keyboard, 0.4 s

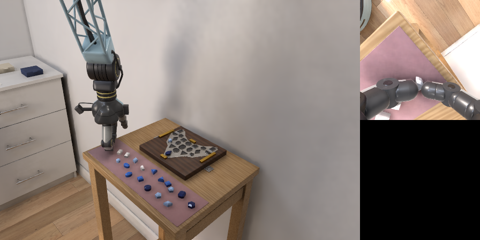R -216 559 834, 0 100 0, -3 0 100, 3, tips 0 -15 158, 30 115 165, 0 12 160, -30 119 162. Camera 1449, 2 48 88, 100 -3 0

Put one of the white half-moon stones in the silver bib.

> d8 r19 s1 q4 x2 index 0 -1 2 ring 0 -4 3
